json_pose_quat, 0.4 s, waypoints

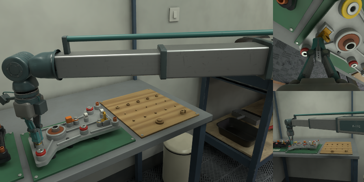R 871 -507 77, 0 0 -100, -74 -67 0, 0. Base. Camera 916 139 464, -50 -78 -38, -84 55 -1
{"arm": {"position": [0.871, -0.507, 0.077], "rotation": [0.000, -0.914, 0.406, 0.001], "gripper": 0.000}, "base": [0.000, 0.000, 0.000]}

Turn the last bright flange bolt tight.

{"arm": {"position": [0.871, -0.507, 0.073], "rotation": [0.000, -0.678, 0.735, 0.000]}}
